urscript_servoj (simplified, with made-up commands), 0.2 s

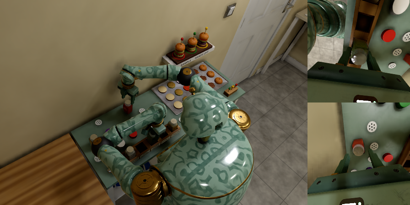R joints 104 4 -106 56 -106 97 -84, 586 -33 116, 0 1 -100, -97 -25 0, 56. L joints 75 8 -77 116 125 -137 -116, 329 -18 92, 0 0 -100, 100 0 0, 45. Torso joints 318. Base. Camera -96 442 1144, 44 -44 -78, -62 -78 9
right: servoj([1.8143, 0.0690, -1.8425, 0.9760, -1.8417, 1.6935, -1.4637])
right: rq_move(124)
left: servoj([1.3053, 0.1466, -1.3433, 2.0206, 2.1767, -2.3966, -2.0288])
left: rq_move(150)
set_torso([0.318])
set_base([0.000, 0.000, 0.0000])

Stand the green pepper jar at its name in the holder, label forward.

left: servoj([1.2611, 0.1507, -1.3492, 2.0149, 2.1271, -2.3973, -2.0503])
left: rq_move(166)
set_base([0.000, 0.000, -0.0002])
